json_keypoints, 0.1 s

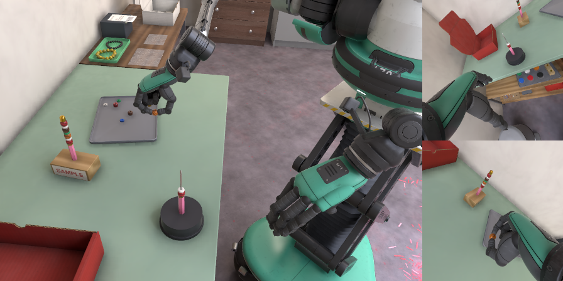R 435 -398 117, 0 0 -100, 67 -74 0, 3, tips 17 33 106, 19 59 108, 7 45 65, -10 42 58, -22 42 52. L 437 52 147, 1 -1 -100, -86 51 -1, 96, tips 15 12 123, 21 -106 124, 4 -106 125, -13 -107 122, -28 -104 102. Camera 829 191 617, -55 -54 -64, -72 69 5
{"right": {"points": [434.5, -398.2, 237.2, 427.3, -389.4, 117.2, 442.9, -406.5, 117.3], "thumb": [17.4, 33.5, 106.4], "index": [18.6, 58.6, 107.6], "middle": [6.8, 44.7, 64.7], "ring": [-9.9, 41.5, 57.5], "little": [-21.9, 41.5, 52.0]}, "left": {"points": [436.6, 52.6, 266.6, 387.3, 81.2, 146.1, 487.3, 22.5, 147.1], "thumb": [15.1, 12.0, 123.1], "index": [21.1, -105.7, 124.2], "middle": [4.0, -106.2, 125.3], "ring": [-12.5, -106.9, 121.5], "little": [-28.1, -104.4, 102.2]}}

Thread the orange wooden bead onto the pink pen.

{"right": {"points": [462.0, -337.6, 257.9, 455.4, -328.6, 138.0, 467.0, -345.4, 137.8], "thumb": [17.7, 37.2, 104.9], "index": [18.6, 55.3, 106.1], "middle": [6.8, 44.7, 64.6], "ring": [-9.9, 41.7, 57.5], "little": [-21.6, 41.5, 51.8]}, "left": {"points": [436.6, 52.9, 266.6, 387.3, 81.4, 146.1, 487.3, 22.7, 147.1]}}
